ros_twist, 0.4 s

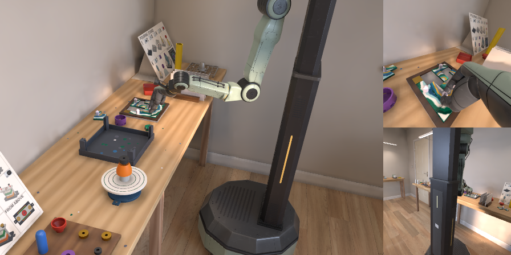R 572 163 840, 37 22 -90, 50 -87 0, 2, tips 19 41 148, 21 71 150, 8 54 77, -13 51 68. Base. Camera -49 1693 1678, 22 -84 -49, -95 -30 8

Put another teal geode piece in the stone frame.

twist: {linear: {x: 0.001, y: -0.001, z: -0.010}, angular: {x: 0.00, y: 0.00, z: 0.00}}
gripper: {position: 0.000}
thumb: {thumb_x: 0.000, thumb_y: 0.000, thumb_z: 0.000}
index: {index_x: 0.000, index_y: 0.000, index_z: 0.000}
middle: {middle_x: 0.000, middle_y: 0.000, middle_z: 0.000}
ring: {ring_x: 0.000, ring_y: 0.000, ring_z: 0.000}
cmd_vel: {linear: {x: 0.000, y: 0.000}, angular: {z: 0.000}}
